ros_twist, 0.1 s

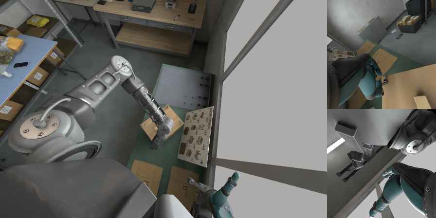R 254 -161 706, 67 20 72, -68 -23 70, 96, tips 15 -12 123, 21 106 124, 4 106 125, -13 107 122. L 204 115 228, 4 0 -100, 98 22 4, 4, tips 9 -32 105, 19 -57 104, 7 -44 74, -10 -40 66. Base. Head 45 69. Camera 199 40 1013, 26 26 -93, 71 -71 0

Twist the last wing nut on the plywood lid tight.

right_twist: {linear: {x: 0.000, y: 0.000, z: 0.000}, angular: {x: 0.00, y: 0.00, z: 0.00}}
right_gripper: {position: 0.096}
right_thumb: {thumb_x: 0.000, thumb_y: 0.000, thumb_z: 0.000}
right_index: {index_x: 0.000, index_y: 0.000, index_z: 0.000}
right_middle: {middle_x: 0.000, middle_y: 0.000, middle_z: 0.000}
right_ring: {ring_x: 0.000, ring_y: 0.000, ring_z: 0.000}
left_twist: {linear: {x: -0.001, y: 0.001, z: 0.151}, angular: {x: 0.00, y: 0.00, z: 0.00}}
left_gripper: {position: 0.018}
left_thumb: {thumb_x: -0.003, thumb_y: 0.107, thumb_z: 0.006}
left_index: {index_x: -0.020, index_y: -0.119, index_z: 0.006}
left_middle: {middle_x: 0.000, middle_y: 0.000, middle_z: 0.000}
left_ring: {ring_x: 0.000, ring_y: 0.000, ring_z: 0.000}
cmd_vel: {linear: {x: 0.000, y: 0.000}, angular: {z: 0.00}}
head: {pan: 0.00, tilt: 0.00}
